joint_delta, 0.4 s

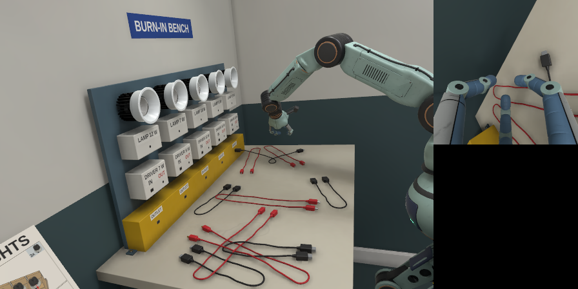R joints 24 44 74 -55 49 -74, 522 -432 913, -4 -72 -70, 4 69 -72, 34, tips 0 -26 147, 22 12 146, -22 12 146. Torso joints 229. Base. Camera 194 1047 1298, 41 -87 -27, -91 -39 -13

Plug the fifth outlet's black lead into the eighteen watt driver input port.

R480624275623779603499i500501500m500500500 B500500500
